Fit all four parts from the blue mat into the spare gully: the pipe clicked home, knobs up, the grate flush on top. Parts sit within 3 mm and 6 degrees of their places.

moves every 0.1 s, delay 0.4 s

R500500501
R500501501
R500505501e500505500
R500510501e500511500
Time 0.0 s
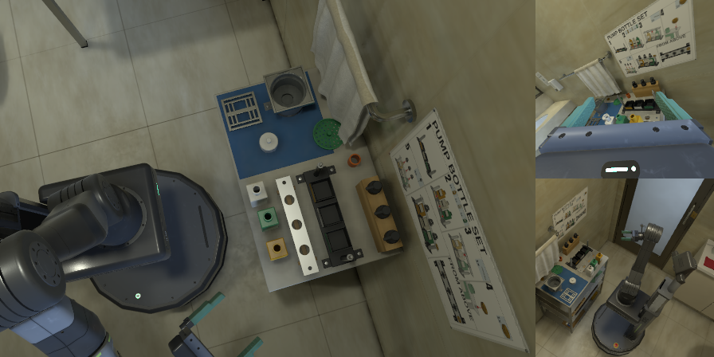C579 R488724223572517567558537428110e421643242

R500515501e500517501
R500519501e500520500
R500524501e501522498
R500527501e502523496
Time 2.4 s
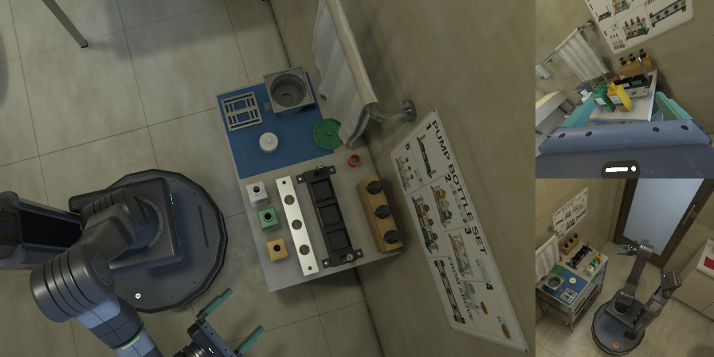C579 R488772223572517567558537428110e422691240

hold
hold
hold
hold
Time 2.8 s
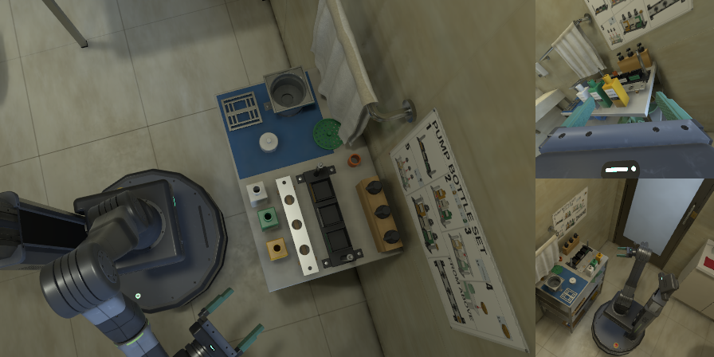C579 R488779223572517567558537428110e421698242

R501500502
R507495507499499500500
R513489514498498501494
R521484524494495502500
R525482531490490504483
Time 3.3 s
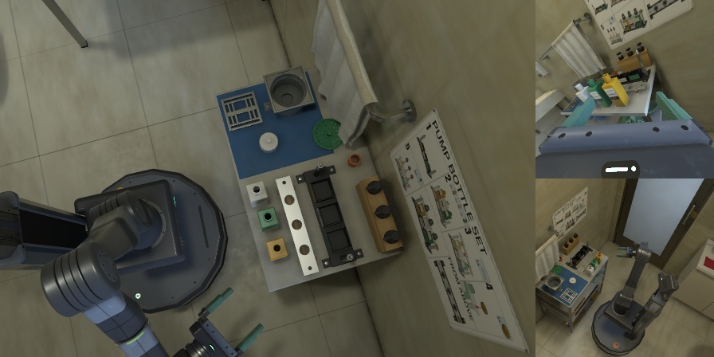C579 R488779223572517567558537428110e421698242

R526483534484485505500
R525485534480480505490
R523488533477478504500
R520490532477477503490
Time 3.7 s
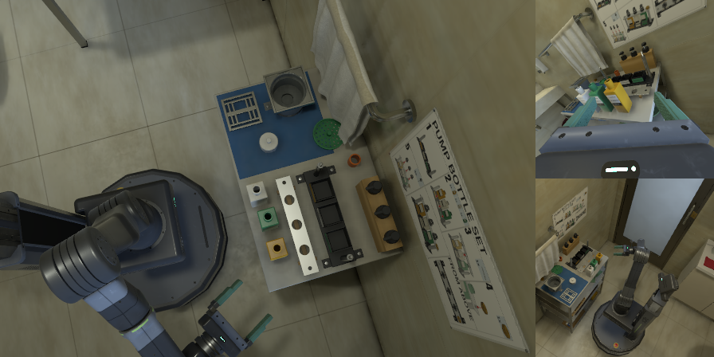C579 R497772234563528572565532431093e421695251

R518491531477477501500
R519492530478477499491
R518494530478477498500
R518496530478477497491
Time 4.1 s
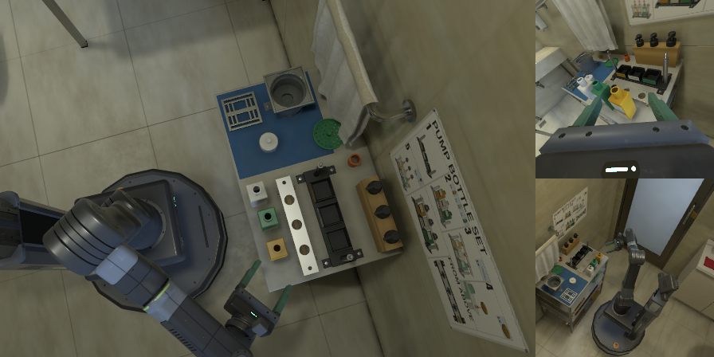C579 R506767246540552575581518445073e423693261

R517497530479476495500
R517498529480475494496
R517499529480475493500
R516500529481476493500
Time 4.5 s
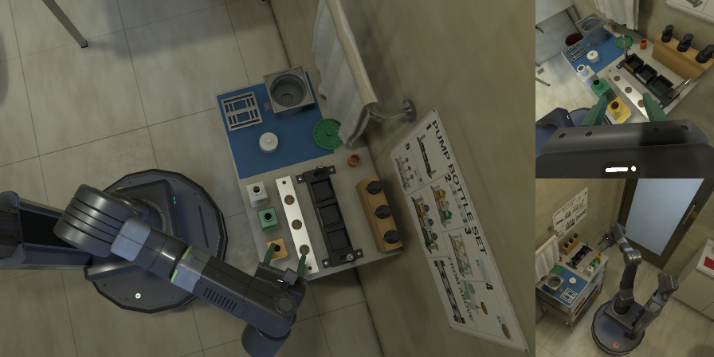C579 R514765259517575564596501473055e427693268

R516501529482475492500
R516502529482475491500
R517503529483475490500
R517503528484474489500
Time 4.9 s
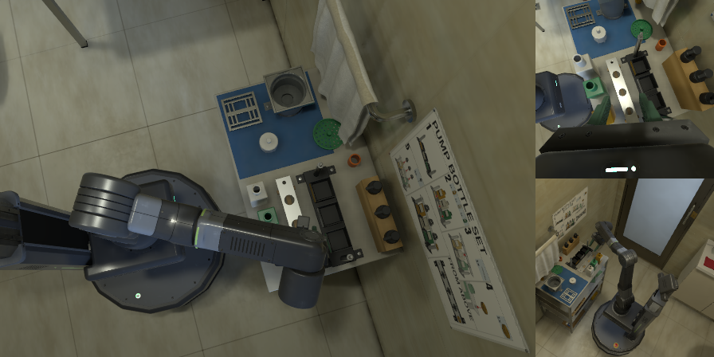C579 R521764271505590543599489511051e431694274

R517503528484474489500
R517504528485474488500
R518505528486474488500
R519505527486474488500
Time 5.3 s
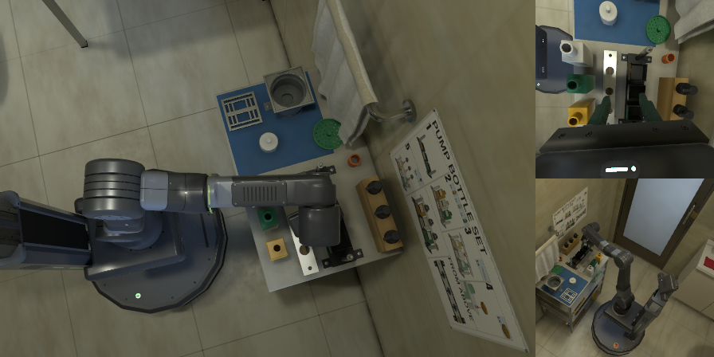C579 R529766283506598521585484550051e434695281

R520505527486474487500
R520506528487474486500
R522510530488474486500
R525515533489474487500
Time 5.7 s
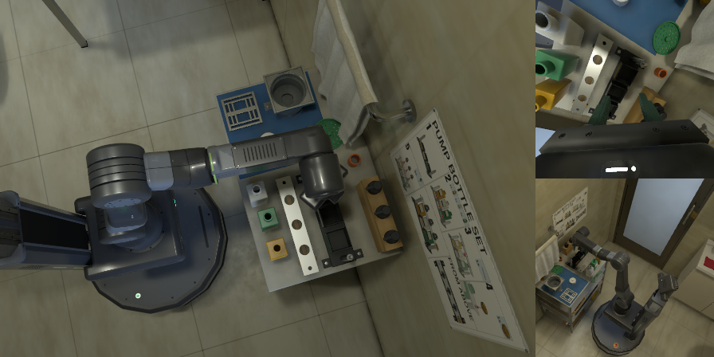C579 R537768295518598504557486581051e435695287

R527524533491479490500
R528530531494486492500
R525535523
R519535514500498498500
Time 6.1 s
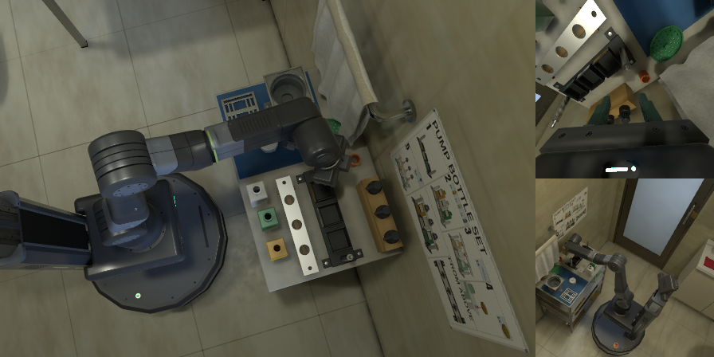C579 R547772308537593497519496598051e437697292

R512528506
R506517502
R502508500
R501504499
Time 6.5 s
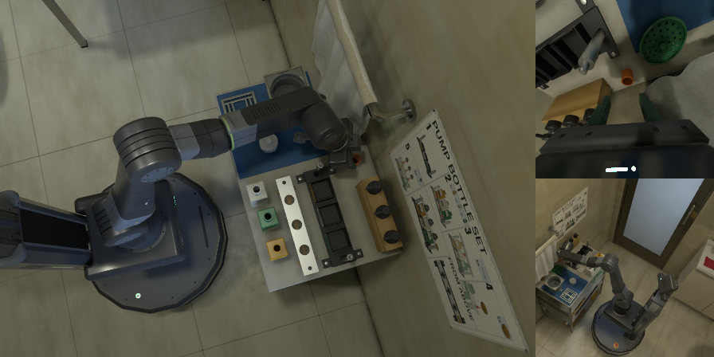C579 R557786319543590497506500600051e448702299

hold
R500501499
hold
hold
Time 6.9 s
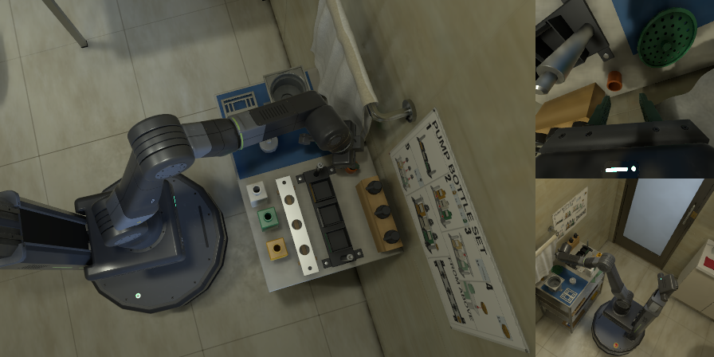C579 R559792319544590497506500600051e451704301

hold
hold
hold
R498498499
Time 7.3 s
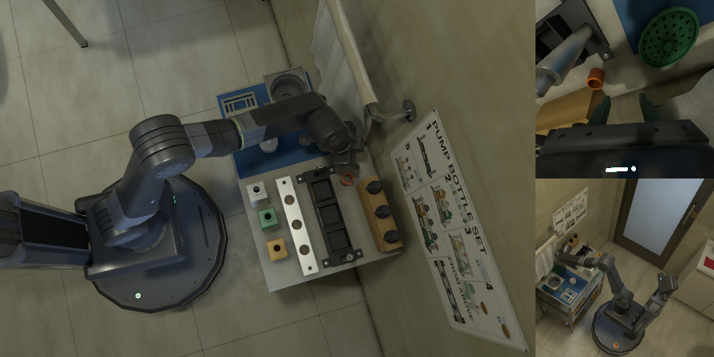C579 R559792319544590497506500600051e451704301

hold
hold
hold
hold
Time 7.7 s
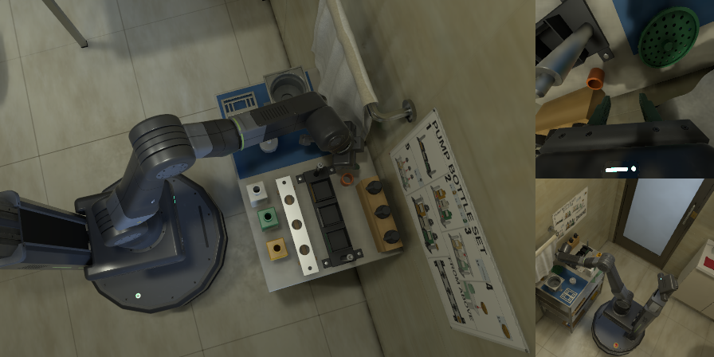C579 R559792319544590497506500600051e451704301

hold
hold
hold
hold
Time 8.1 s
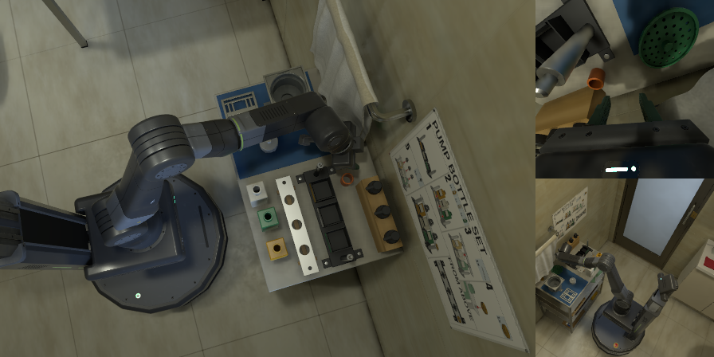C579 R559792319544590497506500600051e450704300

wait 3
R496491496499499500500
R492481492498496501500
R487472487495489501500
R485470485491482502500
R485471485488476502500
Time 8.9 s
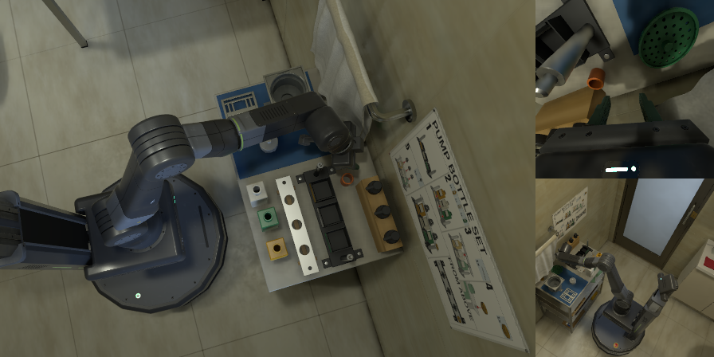C579 R559792319544590497506500600051e450703300

R486474486487472503500
R486477486487471503500
R486479486487471503500
R486480485486470503500
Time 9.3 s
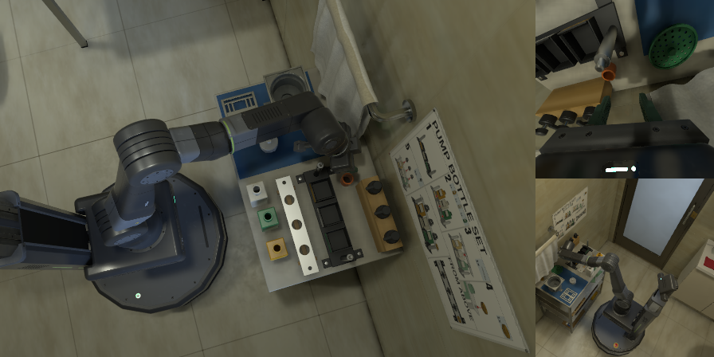C579 R554780314543590497486510599051e442699295

R486481484487470503500
R485483482487470503500
R483487480487470503500
R482493479488470503500
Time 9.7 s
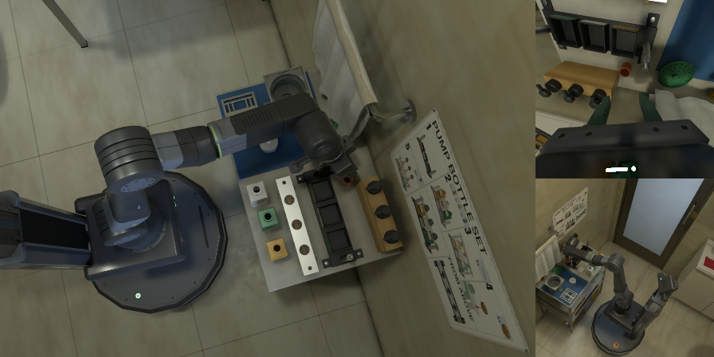C579 R548771308540592497446526580051e436696292

R483499478488471503500
R486507479488470503500
R488514481489470503500
R490520483489470504500
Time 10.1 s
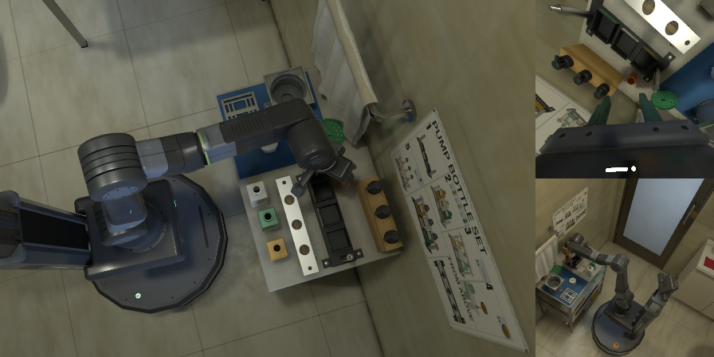C579 R542765300537593497417535543051e429694288

R491522486489470503500
R493524488489469503500
R494525489489469503500
R498526492490469503500
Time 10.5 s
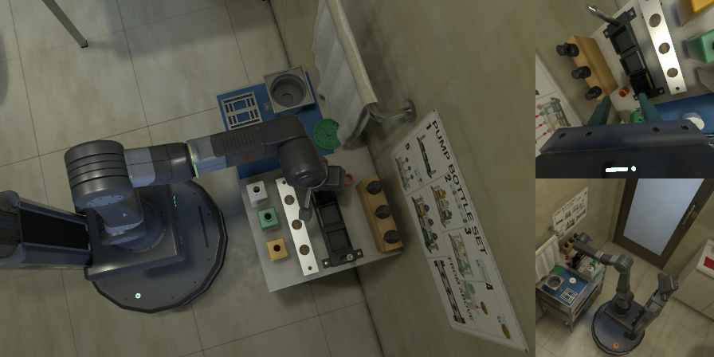C579 R536769291535594498406535498051e426693285

R501526495490469502500
R507523502490469502500
R512518509491470503500
R516511516491469503500
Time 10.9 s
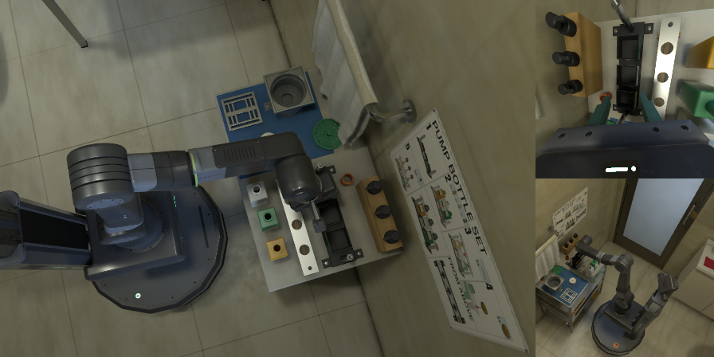C579 R534779286531595497417526451051e429693285

R518505519492469502500
R520501523492469502500
R523499525492471502500
R524500527494477501500
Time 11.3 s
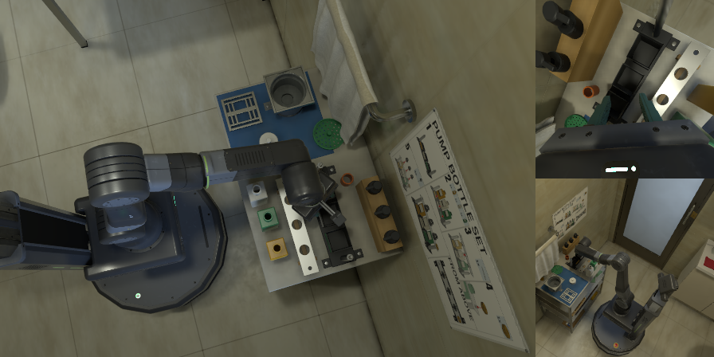C579 R538789288528596498446514417051e437696287

R523502525497485501500
R518504519499493500500
R511505512500498500500
R505503506
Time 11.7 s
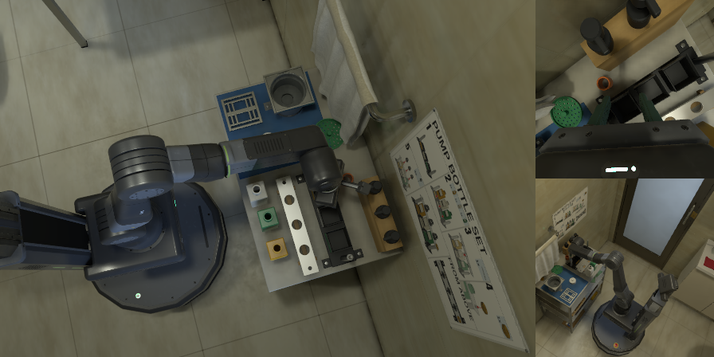C579 R547789298526597498487502401051e447700292

R502502502
R500501500
R500501500
hold
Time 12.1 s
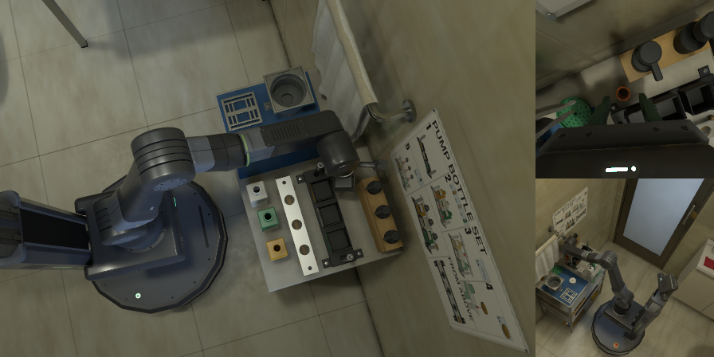C579 R554791305525597499497500400051e453704295

hold
hold
R500508499
R501517499
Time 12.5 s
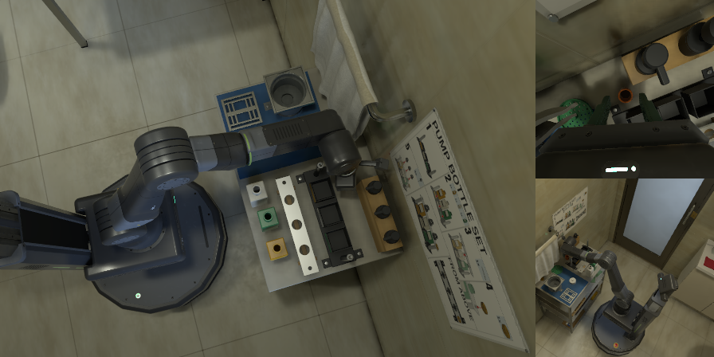C579 R554792306526597499496500400051e453704295

R502521499
R502518499
R502513499
R501509500
